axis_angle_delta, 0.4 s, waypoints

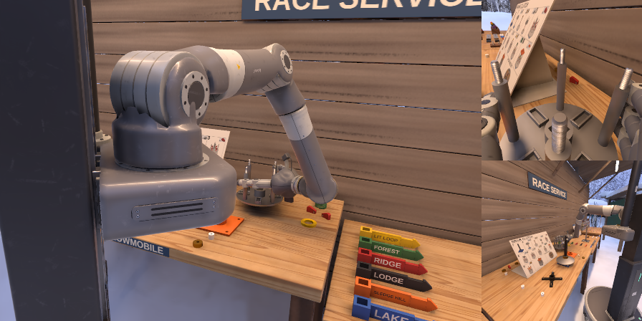R 496 491 117, -26 95 -18, 96 26 0, 152, tips 0 -92 176, 30 83 179, 0 84 179, -30 84 178. Base. Camera -21 -505 496, 38 88 -27, 92 -38 5

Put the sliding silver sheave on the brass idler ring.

position: -8.0 0.7 13.0; rotation: 0.01 0.01 1.00 22.1; gripper: 13.7; thumb: 0.0 2.3 0.7; index: 0.0 -1.0 0.3; middle: 0.0 -1.2 0.3; ring: 0.0 -1.4 0.3
base: 0.0 0.0 0.0
